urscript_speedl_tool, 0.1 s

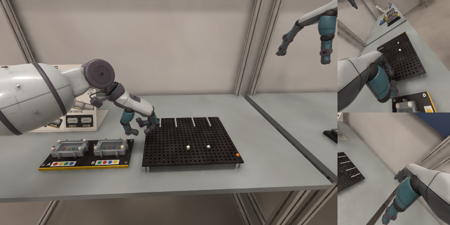R 455 109 565, 0 100 0, -39 0 92, 119, tips 21 -14 152, 30 130 154, 6 130 155. L -102 369 460, -5 100 1, -96 -4 -28, 6, tips 24 -39 134, 26 -78 136, 9 -54 92. Base. Head -23 31. Camera 1247, 0 52 86, 100 0 0

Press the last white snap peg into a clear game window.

speedl(in_tool([0.000, 0.000, 0.000, 0.00, 0.00, 0.00]), a=5) # right
rq_move(0) # right
set_thumb([0.000, 0.000, 0.000]) # right
set_index([0.000, 0.000, 0.000]) # right
set_middle([0.000, 0.000, 0.000]) # right
speedl(in_tool([0.111, -0.199, -0.012, 0.04, -0.05, -0.28]), a=5) # left
rq_move(241) # left
set_thumb([0.000, 0.000, 0.000]) # left
set_index([0.000, 0.000, 0.000]) # left
set_middle([0.000, 0.000, 0.000]) # left
set_base([0.000, 0.000, 0.00])
set_head([0.00, 0.00])
